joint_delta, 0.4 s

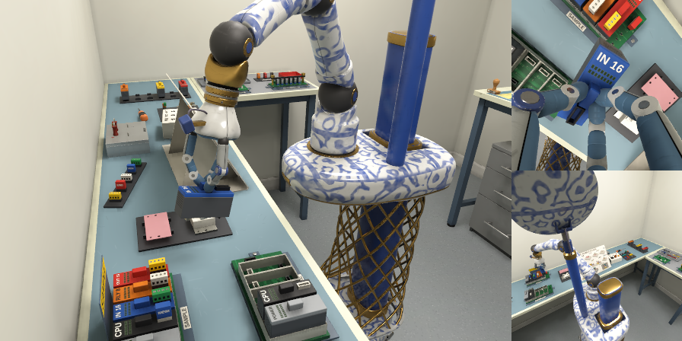R joints -38 29 2 79 -7 56 119, 524 354 228, 26 11 -96, 25 -97 -4, 5, tips 0 -18 145, 3 4 144, -7 4 143. Torso joints 581. Base. Camera 631 1000 578, -27 -85 -45, -95 30 0

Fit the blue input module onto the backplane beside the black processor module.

R401600502379535631672519t500525485i471481471m527485476
